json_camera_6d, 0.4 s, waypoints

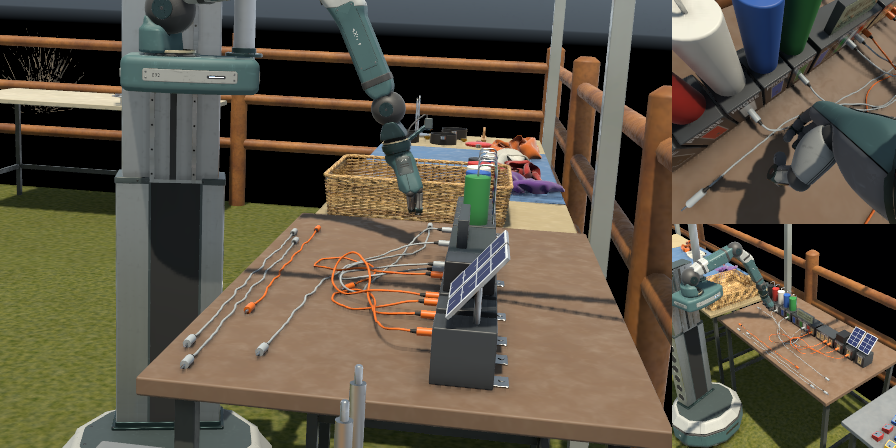R 181 -40 2227, 16 68 72, 15 70 -70, 11, tips 17 29 106, 17 65 108, 6 43 74. Base. Camera 498, 4 -98 -21
{"arm": {"position": [0.181, -0.040, 2.227], "rotation": [0.976, -0.219, -0.008, 0.152, 0.700, -0.697], "gripper": 0.011, "thumb": [0.017, 0.029, 0.106], "index": [0.017, 0.065, 0.108], "middle": [0.006, 0.043, 0.074]}, "base": [0.000, 0.000, 0.000]}

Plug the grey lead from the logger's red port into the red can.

{"arm": {"position": [0.188, -0.050, 2.275], "rotation": [0.839, -0.371, 0.399, 0.545, 0.554, -0.630], "gripper": 0.011, "thumb": [0.017, 0.028, 0.106], "index": [0.017, 0.065, 0.108], "middle": [0.007, 0.043, 0.074]}, "base": [0.000, 0.000, 0.000]}
